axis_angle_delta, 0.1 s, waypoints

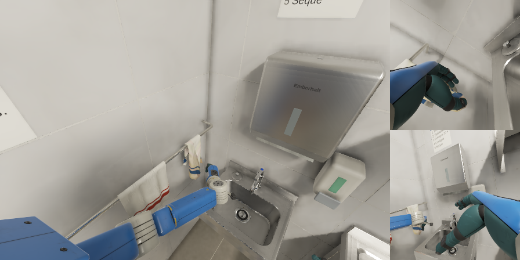R 292 -215 1208, 57 70 -44, 82 -41 41, 96, tips 15 -12 123, 21 106 124, 4 106 125. L 688 84 1021, 35 33 -88, -90 -13 -41, 42, tips 15 -19 124, 21 -75 125, 4 -75 125. Base. Head 14 36. Camera 138 20 1718, 79 20 -58, 24 -97 0

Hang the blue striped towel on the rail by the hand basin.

right position: -0.1 0.0 0.0; thumb: 0.0 0.0 0.0; index: 0.0 0.0 0.0; middle: 0.0 0.0 0.0
left position: -9.0 -5.3 6.0; rotation: -0.31 -0.42 -0.85 8.4; gripper: 4.2; thumb: 0.0 0.0 0.0; index: 0.0 0.0 0.0; middle: 0.0 0.0 0.0
base: 0.0 -0.1 0.0
head: 0.0 0.3
